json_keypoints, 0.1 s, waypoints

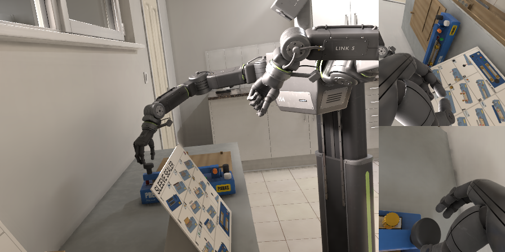R 619 -303 167, 0 0 -100, 87 50 0, 46, tips 13 10 104, 20 68 105, 5 68 105, -9 34 55, -18 33 50. L 471 269 368, 57 -2 -82, 34 92 21, 0, tips 15 -31 91, 16 -48 92, 6 -37 62, -8 -34 56, -18 -33 50. Base. Camera 1009 1031 535, -40 -90 -18, -90 42 -13
{"right": {"points": [618.5, -302.3, 287.1, 589.9, -319.0, 167.1, 647.1, -286.0, 167.1], "thumb": [12.8, 9.6, 104.4], "index": [19.9, 68.2, 105.2], "middle": [5.4, 68.4, 105.1], "ring": [-8.6, 34.2, 55.2], "little": [-17.8, 33.3, 49.6]}, "left": {"points": [402.4, 271.7, 466.1, 474.3, 278.0, 369.7, 467.6, 259.7, 365.5], "thumb": [14.8, -31.0, 90.7], "index": [16.0, -47.6, 92.0], "middle": [5.6, -36.8, 62.4], "ring": [-8.5, -34.0, 55.5], "little": [-18.3, -33.2, 50.2]}, "base": [0.0, 0.0, 0.000]}

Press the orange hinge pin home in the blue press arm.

{"right": {"points": [625.7, -288.9, 292.1, 599.7, -303.3, 172.3, 650.1, -274.6, 171.9], "thumb": [12.7, 14.6, 104.4], "index": [19.9, 63.2, 105.2], "middle": [5.4, 63.4, 105.1], "ring": [-8.7, 34.2, 55.3], "little": [-18.3, 33.4, 49.0]}, "left": {"points": [402.9, 270.9, 466.2, 474.8, 278.0, 369.9, 468.2, 259.5, 365.7], "thumb": [14.8, -31.1, 90.7], "index": [16.0, -47.7, 92.1], "middle": [5.5, -36.8, 62.5], "ring": [-8.5, -34.0, 55.6], "little": [-18.2, -33.2, 50.2]}, "base": [0.0, 0.1, 0.000]}
